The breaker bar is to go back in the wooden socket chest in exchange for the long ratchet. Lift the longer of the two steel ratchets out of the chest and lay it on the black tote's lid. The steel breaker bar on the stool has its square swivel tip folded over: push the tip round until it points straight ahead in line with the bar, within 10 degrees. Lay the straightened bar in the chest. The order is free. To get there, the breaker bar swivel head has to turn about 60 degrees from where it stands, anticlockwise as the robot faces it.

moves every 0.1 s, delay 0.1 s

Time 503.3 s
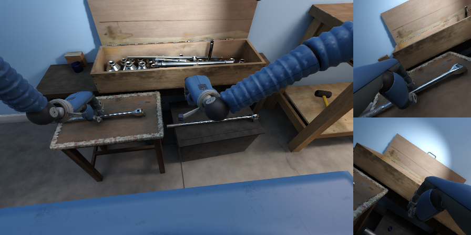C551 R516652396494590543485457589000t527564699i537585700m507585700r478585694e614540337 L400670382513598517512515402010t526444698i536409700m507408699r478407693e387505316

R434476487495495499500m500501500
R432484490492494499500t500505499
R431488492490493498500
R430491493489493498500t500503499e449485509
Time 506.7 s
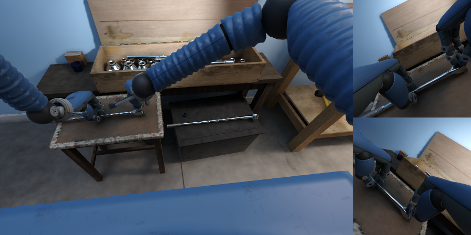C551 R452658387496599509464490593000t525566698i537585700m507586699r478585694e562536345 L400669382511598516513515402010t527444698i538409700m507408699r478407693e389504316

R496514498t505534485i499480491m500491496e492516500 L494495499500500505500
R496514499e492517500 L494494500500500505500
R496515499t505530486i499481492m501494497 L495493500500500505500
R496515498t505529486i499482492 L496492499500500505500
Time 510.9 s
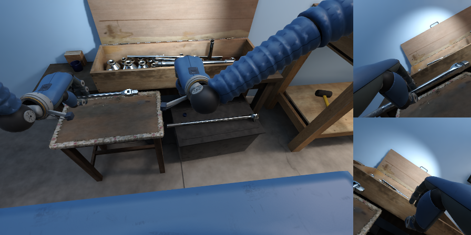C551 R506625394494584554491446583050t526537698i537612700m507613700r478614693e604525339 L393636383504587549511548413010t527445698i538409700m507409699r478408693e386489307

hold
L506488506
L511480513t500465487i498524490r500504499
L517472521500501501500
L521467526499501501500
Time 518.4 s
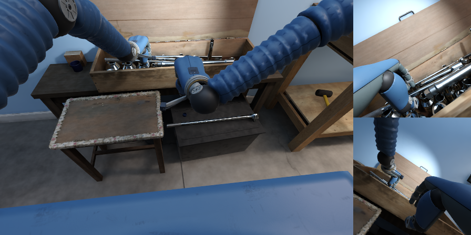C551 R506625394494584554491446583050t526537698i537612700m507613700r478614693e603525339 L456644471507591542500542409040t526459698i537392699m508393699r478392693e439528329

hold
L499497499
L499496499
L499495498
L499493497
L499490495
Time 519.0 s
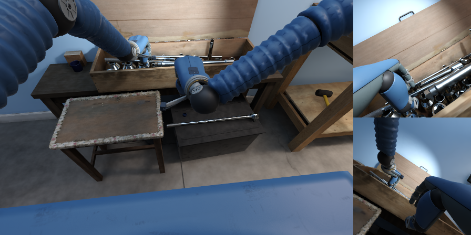C551 R506625394494584554491446583050t526537698i537612700m507613700r478614693e603525338 L456644471507590542500542409040t526459698i537392699m508393699r478392693e439528328

L499484493
L498478490
L497470486
L496465480500500500500
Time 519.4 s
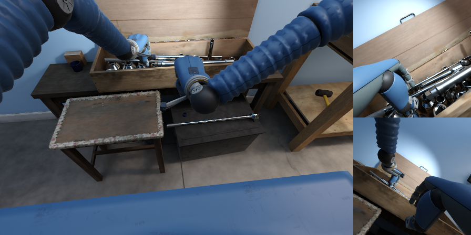C551 R506625394494584554491446583050t526537698i537612700m507613700r478614693e603525338 L456640469507590543501543410040t526459698i537392699m508393699r478392693e440524328

L495459475501500501500
L494454469502500501500
L493449463503499502500
L493446458504499502500
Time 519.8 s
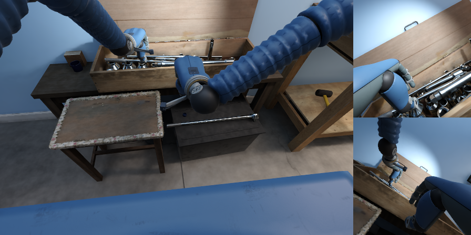C551 R506625394494584554491446583050t526537698i537612700m507613700r478614693e603525338 L455630463506589545501545410040t526459698i537392699m508393699r478392693e440510324

L492443455504499503500
L492443454504499503500e499444473
L492444454504499503500e498447472
L493448457504498503500e497452472
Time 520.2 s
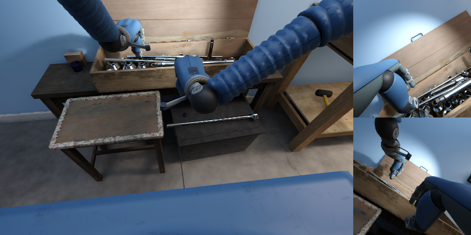C551 R506625394494584554491446583050t526537698i537612700m507613700r478614693e603525339 L452613451503586550501550414040t526459698i537392699m508393699r478392693e443491316

L493454462503499503500e501460474
L495464470502499502500e502471479
L496476481e501483487
Le499494495
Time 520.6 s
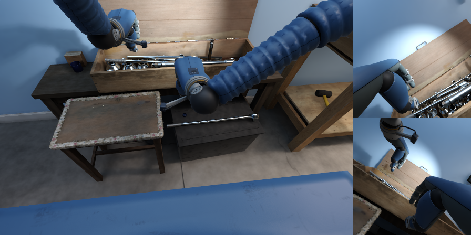C551 R506625394494584554491446583050t526537698i537612700m507613700r478614693e603525339 L450599440500583555501555417040t526459698i537392699m508393699r478392693e443477307

hold
hold
hold
hold
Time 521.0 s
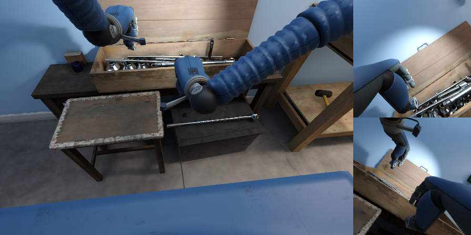C551 R506625394494584554491446583050t526537698i537612700m507613700r478614693e603525339 L450596437499584555501555416040t526459698i537392699m508393699r478392693e443474305

hold
hold
L500499498
hold
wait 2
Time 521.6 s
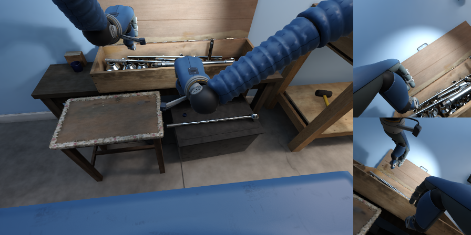C551 R506625394494584554491446583050t526537698i537612700m507613700r478614693e603525339 L450596437499584555501555416040t526459698i537392699m508393699r478392693e443474305

hold
hold
hold
hold
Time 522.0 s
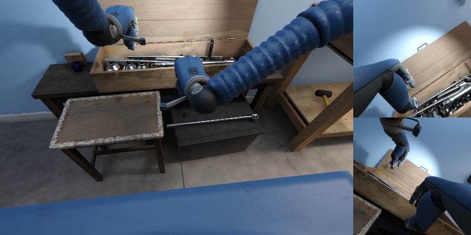C551 R506625394494584554491446583050t526537698i537612700m507613700r478614693e603525339 L450596437499584555501555416040t526459698i537392699m508393699r478392693e443474305

hold
hold
hold
hold
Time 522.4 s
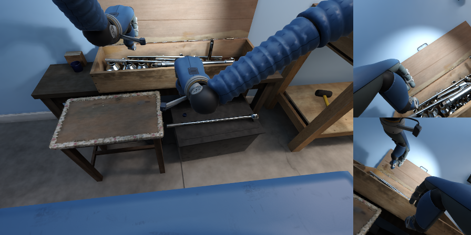C551 R506625394494584554491446583050t526537698i537612700m507613700r478614693e603525339 L450596437499584555501555416040t526459698i537392699m508393699r478392693e443474305

done
